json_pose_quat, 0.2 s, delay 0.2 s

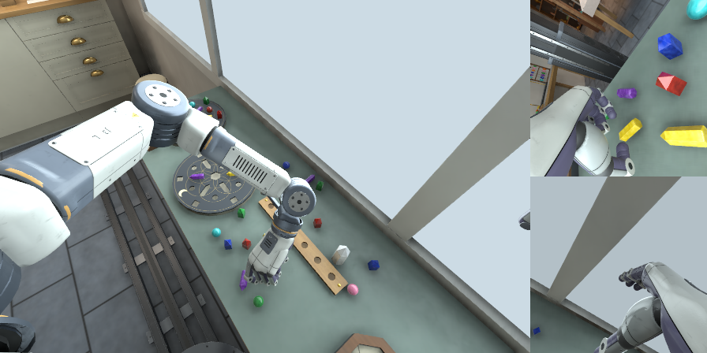R 641 -62 395, 0 0 -100, 100 0 0, 96, tips 15 -12 123, 21 106 124, 4 106 125, -13 107 122, -28 104 102. L 382 140 19, -2 -34 -94, 100 2 -3, 23, tips 16 -20 106, 17 -73 107, 6 -43 74, -10 -40 66, -21 -39 59. Camera 276 11 632, 35 49 -79, 81 -59 -1
{"right": {"position": [0.641, -0.062, 0.395], "rotation": [0.000, 0.707, 0.707, 0.000], "gripper": 0.096, "thumb": [0.015, -0.012, 0.123], "index": [0.021, 0.106, 0.124], "middle": [0.004, 0.106, 0.125], "ring": [-0.013, 0.107, 0.122], "little": [-0.028, 0.104, 0.102]}, "left": {"position": [0.382, 0.140, 0.019], "rotation": [0.111, 0.689, 0.704, -0.132], "gripper": 0.023, "thumb": [0.016, -0.020, 0.106], "index": [0.017, -0.073, 0.107], "middle": [0.006, -0.043, 0.074], "ring": [-0.010, -0.040, 0.066], "little": [-0.021, -0.039, 0.059]}}

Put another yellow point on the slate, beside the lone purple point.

{"right": {"position": [0.641, -0.063, 0.395]}, "left": {"position": [0.381, 0.141, 0.003], "rotation": [0.114, 0.685, 0.707, -0.135], "gripper": 0.016, "thumb": [0.017, -0.025, 0.106], "index": [0.017, -0.068, 0.107], "middle": [0.006, -0.044, 0.073], "little": [-0.022, -0.039, 0.059]}}
